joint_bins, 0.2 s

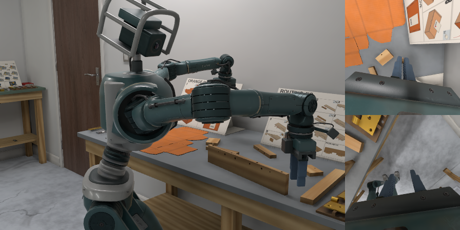R joints 120 59 -123 96 -76 83 -148, 470 -352 147, 0 -1 -100, -2 -100 1, 41. L joints 119 70 -113 68 -93 99 -78, 447 588 199, -5 16 -99, 95 30 0, 6. Torso joints 355. Base. Camera 58 -1318 542, 7 98 -21, 100 -7 -1

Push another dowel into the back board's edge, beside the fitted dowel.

128 128 128 128 128 128 128 95 122 123 136 152 132 131 157 1 128 128 128 128
